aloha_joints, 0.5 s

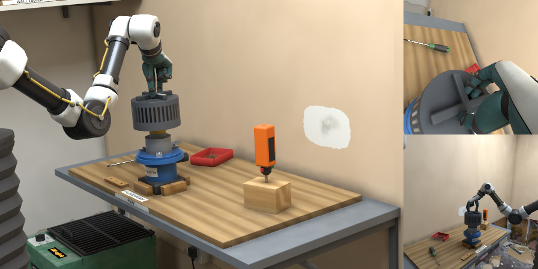R joints 42 14 97 25 -103 -9, 574 -282 311, 0 0 -100, 96 29 0, 28, tips 15 25 124, 24 67 126, 6 68 125, -10 43 55, -22 41 51. Torso joints 449. Base. Camera -1112 -1277 640, 87 44 -23, 43 -90 -7
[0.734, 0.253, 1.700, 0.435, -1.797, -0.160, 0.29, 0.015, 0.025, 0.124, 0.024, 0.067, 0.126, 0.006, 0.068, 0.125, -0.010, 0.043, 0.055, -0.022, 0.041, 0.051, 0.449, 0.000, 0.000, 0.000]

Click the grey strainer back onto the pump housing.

[0.609, 0.255, 1.673, 0.441, -1.646, -0.185, 0.13, 0.017, 0.045, 0.119, 0.023, 0.055, 0.123, 0.006, 0.058, 0.121, -0.011, 0.044, 0.055, -0.021, 0.041, 0.051, 0.449, 0.000, 0.000, 0.000]
